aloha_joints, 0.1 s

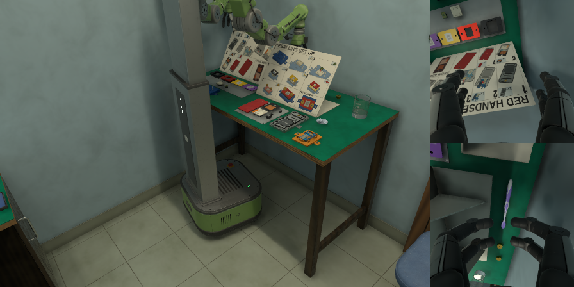R joints -21 19 24 61 124 138 126, 537 -31 950, -4 -7 -100, 92 38 -7, 25, tips 18 -21 130, 18 21 131, -18 21 131, -18 -21 131. L joints 41 -34 93 59 105 165 -26, 353 429 1086, 0 0 -100, 1 100 0, 126, tips 18 74 147, 18 -74 147, -18 -74 147, -18 74 147. Torso joints 834. Base. Camera -604 -1481 1585, 32 78 -54, 90 -42 -8
[0.708, -0.588, 1.624, 1.032, 1.834, 2.879, -0.454, 1.00, 0.018, 0.074, 0.147, 0.018, -0.074, 0.147, -0.018, -0.074, 0.147, -0.018, 0.074, 0.147, -0.375, 0.331, 0.417, 1.070, 2.171, 2.407, 2.196, 0.20, 0.018, -0.021, 0.130, 0.018, 0.021, 0.131, -0.018, 0.021, 0.131, -0.018, -0.021, 0.131, 0.834, 0.000, 0.000, 0.000]

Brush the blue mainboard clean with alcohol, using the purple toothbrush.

[0.709, -0.588, 1.624, 1.031, 1.834, 2.880, -0.455, 1.00, 0.018, 0.074, 0.147, 0.018, -0.074, 0.147, -0.018, -0.074, 0.147, -0.018, 0.074, 0.147, -0.391, 0.402, 0.260, 1.034, 2.305, 2.217, 2.409, 0.20, 0.018, -0.021, 0.130, 0.018, 0.020, 0.130, -0.018, 0.020, 0.130, -0.018, -0.021, 0.130, 0.834, 0.000, 0.000, 0.000]
